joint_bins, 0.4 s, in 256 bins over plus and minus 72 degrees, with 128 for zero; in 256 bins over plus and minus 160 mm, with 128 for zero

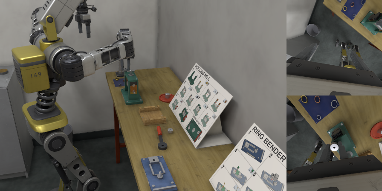R joints 93 -11 -95 53 -85 87 14, 484 106 164, 1 0 -100, 76 -65 1, 26. L joints 126 74 -95 112 -69 113 -138, 339 343 342, 0 0 -100, 0 -100 0, 110. Torso joints 440. Base. Camera -307 -1277 815, 49 74 -46, 83 -55 1

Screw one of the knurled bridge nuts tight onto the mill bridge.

129 128 126 128 130 127 213 46 128 128 128 128 128 128 128 255 128 128 128 128
